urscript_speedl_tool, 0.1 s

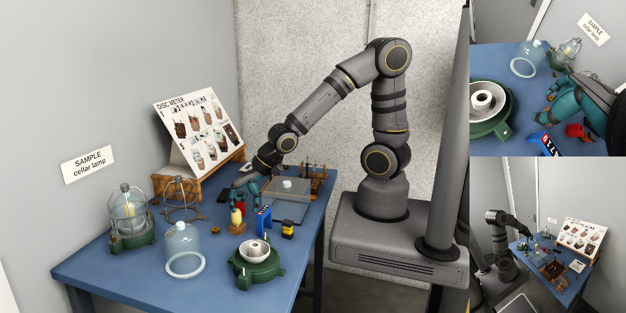R -1 419 755, -1 99 -15, -98 2 19, 28, tips 13 12 105, 13 67 105, 5 37 62. Base. Camera 532, -2 33 94, 100 6 0

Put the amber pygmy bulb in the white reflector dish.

speedl(in_tool([-0.077, 0.029, -0.015, 0.07, -0.19, -0.70]), a=5)
rq_move(161)
set_thumb([0.000, 0.000, 0.000])
set_index([0.000, 0.000, 0.000])
set_middle([0.000, 0.000, 0.000])
set_base([0.000, 0.000, 0.00])
